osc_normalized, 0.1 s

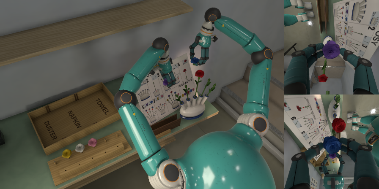R 484 -222 397, 2 23 -97, -100 7 -1, 40, tips 0 -29 145, 12 28 146, -12 29 146. L 497 -63 319, -1 -22 -97, 100 -5 0, 40, tips 0 29 145, 12 -28 146, -12 -28 146. Base. Camera -267 532 1159, 62 -36 -70, -51 -86 -1

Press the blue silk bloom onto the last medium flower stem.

[0.000, 0.000, 0.000, 0.000, 0.000, 0.000, 0.60, 0.000, 0.000, 0.000, 0.000, 0.000, 0.000, 0.000, 0.000, 0.000, 0.000, 0.000, 0.000, 0.000, 0.000, 0.000, 0.60, 0.000, 0.000, 0.000, 0.000, 0.000, 0.000, 0.000, 0.000, 0.000, -0.013, -0.043, -0.059]
